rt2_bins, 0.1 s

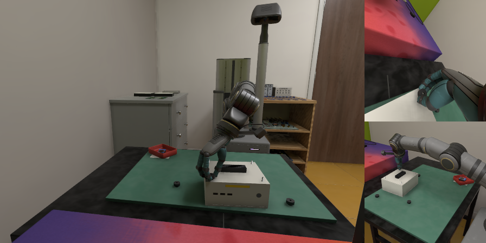R 688 -81 758, 0 0 -100, 57 -82 0, 11, tips 10 29 103, 20 51 105, 6 54 105. Base. Camera 1182 -65 1010, -96 -19 -21, -20 98 0

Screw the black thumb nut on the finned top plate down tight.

0 128 128 128 128 128 127 255 128 128 128 128 128 128 128 128 128 128 128 128
